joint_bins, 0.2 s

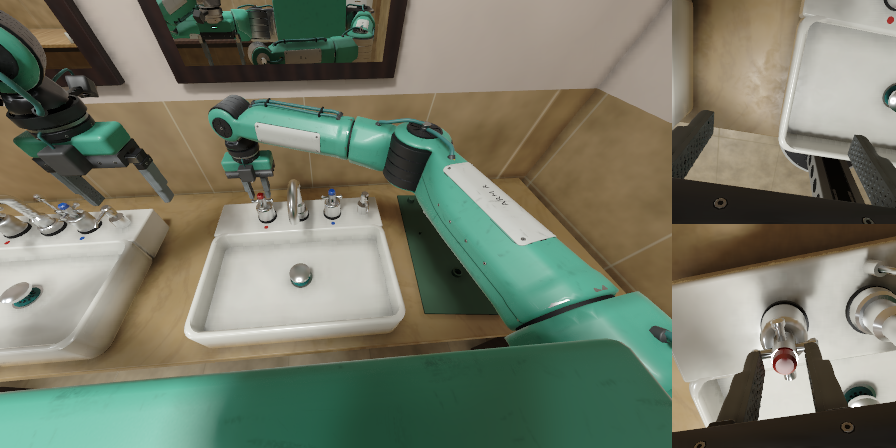R joints 89 -8 -87 63 88 -92 71, 607 172 196, 0 0 -100, 0 -100 0, 33. L joints 102 68 -77 121 -73 109 -123, 446 334 351, 0 0 -100, 0 -100 0, 110. Torso joints 637. Base. Camera 132 -3 623, 63 -5 -77, -8 -100 0

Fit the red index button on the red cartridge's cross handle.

130 128 130 129 129 125 128 77 128 128 128 128 128 128 128 255 128 128 128 128
